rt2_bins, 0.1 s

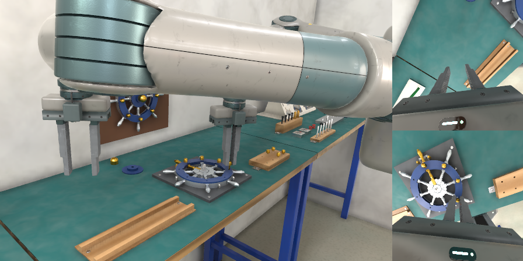R 461 110 838, 0 0 -100, -46 -89 0, 12. L 575 514 893, 0 0 -100, -67 -74 0, 48. Base. Camera -37 809 1186, 65 -71 -29, -73 -68 4

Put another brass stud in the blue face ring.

0 128 128 126 128 128 128 255 128 128 128 128 128 128 159 128 128 128
